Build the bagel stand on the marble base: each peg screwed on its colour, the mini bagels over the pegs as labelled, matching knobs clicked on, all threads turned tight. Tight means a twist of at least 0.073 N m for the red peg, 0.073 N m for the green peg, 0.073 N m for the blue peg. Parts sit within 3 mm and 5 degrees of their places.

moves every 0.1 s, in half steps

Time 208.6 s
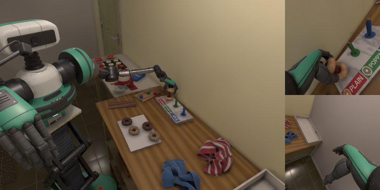C534 R442575317501600500584499446096t515488623i521606624m504606625r487607622l472604602e339550333 L556689543500600500400500494050t515486624i524421625m506420625r490460566l478461559e449641528

L499500496513500487500
L499502496517502482500
L501502496518502479500
L501502496519500481500
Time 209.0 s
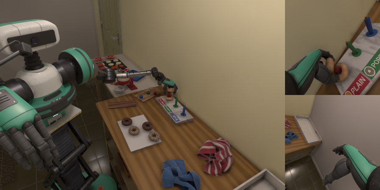C534 R442575317501600500584499446096t515488623i521606624m504606625r487607622l472604602e339550333 L557689543512599511401512495050t515486624i524421625m506421625r490460566l478461559e443645528

L498502494517500482500m501502500
L499502496515500487500
L499506498509500491500
L501508497
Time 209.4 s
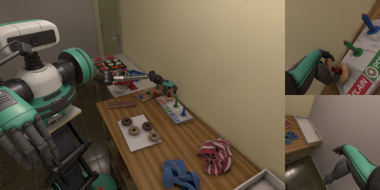C534 R442575317501600500584499446096t515488623i521606624m504606625r487607622l472604602e339550333 L557690542522595522403523497049t515485624i524421625m507421625r490460566l478461559e439649527

L499512498
L500510500
L498508501m499499500
L498504501
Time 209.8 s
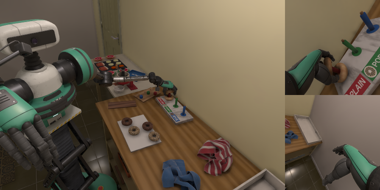C534 R442575317501600500584499446096t515488623i521606624m504606625r487607622l472604602e339550333 L557692542522595522403524497049t514485624i524421625m507422625r490460566l478461559e438650526

hold
Lt501500500m500499500
hold
hold
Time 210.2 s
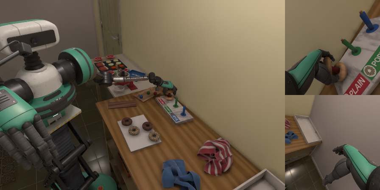C534 R442575317501600500584499446096t515488623i521606624m504606625r487607622l472604602e339550333 L557692542522595522403523497049t515485624i524421625m506421625r490460566l478461559e438650526

hold
hold
Lt500503500i500498500m500497500
Lt500510500i500492500m500492500
Lt500515500i500487500m500487500
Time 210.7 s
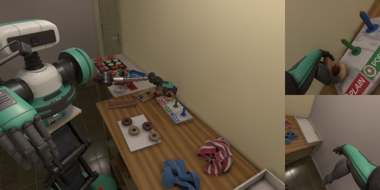C534 R442575317501600500584499446096t515488623i521606624m504606625r487607622l472604602e339550333 L557692542522595522403523497055t515488624i524418626m506418625r490460566l478461559e438650526

Lt500515500i500485500m500485500
L500500500
hold
hold
hold
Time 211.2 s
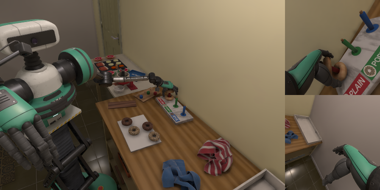C534 R442575317501600500584499446096t515488623i521606624m504606625r487607622l472604602e339550333 L557692542522595522403523497085t515503624i524404626m506403625r490460566l478461559e438650526

L500498500498500501500
L501494502487500506500
L500488506476500510500
L498486507470500512500
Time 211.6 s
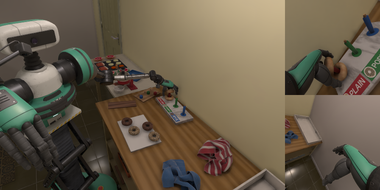C534 R442575317501600500584499446096t515488623i521606624m504606625r487607622l472604602e339550333 L557691542518598511402518494085t515503624i524404626m506403625r490460566l478461559e440648528

L498486507468500513500
L498486507468498513500
L500486506468498511500
L498486507468500511500
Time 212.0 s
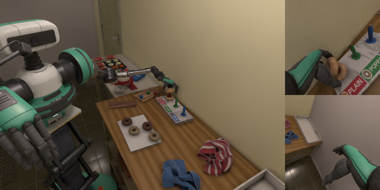C534 R442575317501600500584499446096t515488623i521606624m504606625r487607622l472604602e339550333 L556688543509599488401508491085t515503624i524404626m506403625r490460566l478461559e445644528

L498486507468500513500
L498488507468500513500
L499490504470500512500
L499492503482500508500
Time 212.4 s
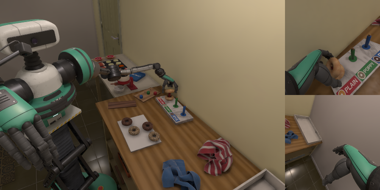C534 R442575317501600500584499446096t515488623i521606624m504606625r487607622l472604602e339550333 L556685543501594466400498491085t515503624i524404626m506403625r490460566l478461559e453639528

hold
hold
hold
L501498502500498500500t500494500i500505500m500505500
L499496503t500488500i500511500m500511500
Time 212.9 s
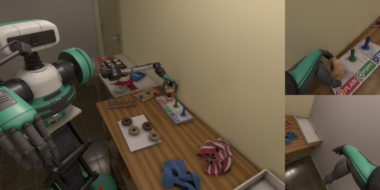C534 R442575317501600500584499446096t515488623i521606624m504606625r487607622l472604602e339550333 L555685543500594466400497491083t515502624i524404626m506404625r490460566l478461559e454638527

Lt500488500i500511500m500512500
L500498500t500488500i500511500m500512500
Lt500499500i499500500m500501500
Lt500495500i499501500m500501499r500500497l501500498
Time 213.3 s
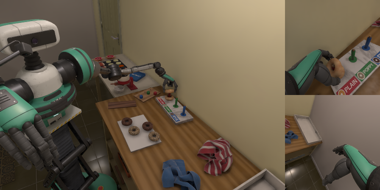C534 R442575317501600500584499446096t515488623i521606624m504606625r487607622l472604602e339550333 L556685543500594465401497490067t515494624i524413626m506412626r490460566l478461559e454637528

hold
Lt500494500i500503500m500503500r500500497l501500497
L500494500504500501500i500504500m500504500r500500497
L501488497511500501500r500500497l500500498
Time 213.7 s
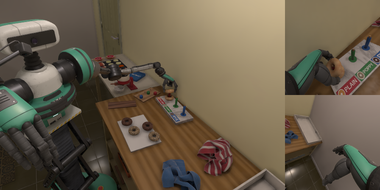C534 R442575317501600500584499446096t515488623i521606624m504606625r487607622l472604602e339550333 L555684543500594466401497490066t515492624i524412625m506412625r490460563l479460556e453638528

L501486496522502503500t500495500m500504500l500500498
L499486492528502503500t500494500r500499498l500499498
L501486489531500504500i500503500
L501488489531500504500e489486516
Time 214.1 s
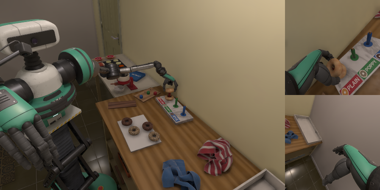C534 R442575317501600500584499446096t515488623i521606624m504606625r487607622l472604602e339550333 L555682543498599485401496490064t515492624i524413625m506413625r490460560l478460554e451637530

L501492491533500504500i500503500m500504500r500499499
L501498491533502504500
L501500491531502504500
L499500492531500504500
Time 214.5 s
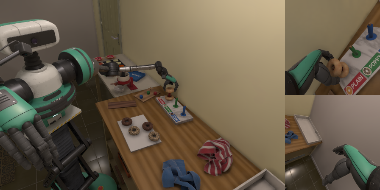C534 R442575317501600500584499446096t515488623i521606624m504606625r487607622l472604602e339550333 L555681542495600508401495490063t515492624i524414625m506414626r490459560l478459554e450634532

L499498492529500505500t501494500i500503500r500499499
L500498494527500504500
L501498496515500501500
hold
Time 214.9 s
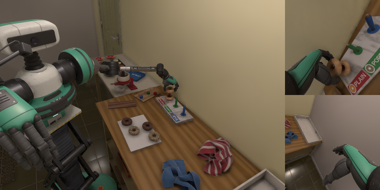C534 R442575317501600500584499446096t515488623i521606624m504606625r487607622l472604602e339550333 L555681541492596526401495488061t515491624i524415625m506414626r490458559l479459554e451632533

L500500500
L500500500500500500500t499494500i500503500m500504499
hold
hold
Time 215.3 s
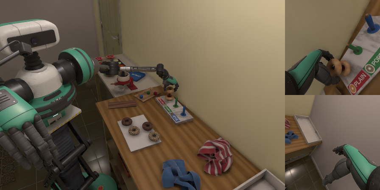C534 R442575317501600500584499446096t515488623i521606624m504606625r487607622l472604602e339550333 L555681541492596526401495488060t515490624i524415625m506415625r490458559l479459554e451632533

L499500504
L499500509
L499500509
L500498506
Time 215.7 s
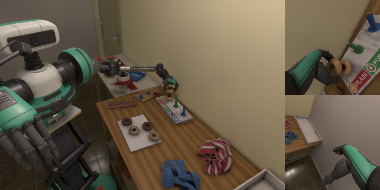C534 R442575317501600500584499446096t515488623i521606624m504606625r487607622l472604602e339550333 L555681543492596526401495488059t515490625i524416625m506416625r490458559l479459554e450632533

hold
L500498500
hold
hold
L500512500
